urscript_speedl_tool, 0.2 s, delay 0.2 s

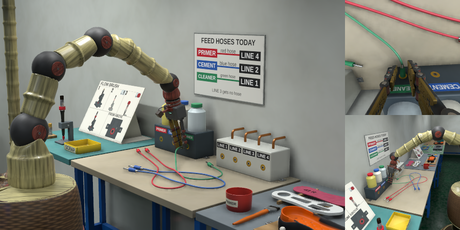R 35 548 2349, 18 97 14, -61 0 79, 28. Base. Camera 617, 0 18 98, 100 1 0

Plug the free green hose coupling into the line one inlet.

speedl(in_tool([0.063, -0.087, -0.136, 0.11, -0.34, -0.70]), a=5)
rq_move(201)
set_base([0.000, 0.000, 0.00])
